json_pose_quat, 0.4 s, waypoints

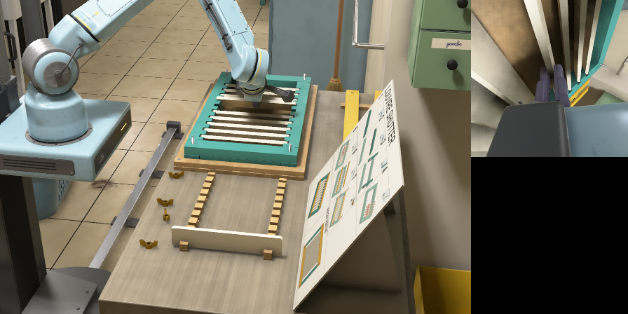R 540 162 57, 0 64 -77, 1 77 64, 7. Base. Camera 752 -1459 773, -14 87 -47, 99 16 0
{"arm": {"position": [0.540, 0.162, 0.057], "rotation": [0.002, -0.003, -0.940, -0.342], "gripper": 0.007}, "base": [0.000, 0.000, 0.000]}

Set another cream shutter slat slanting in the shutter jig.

{"arm": {"position": [0.540, 0.172, 0.044], "gripper": 0.001}, "base": [0.000, -0.001, 0.000]}
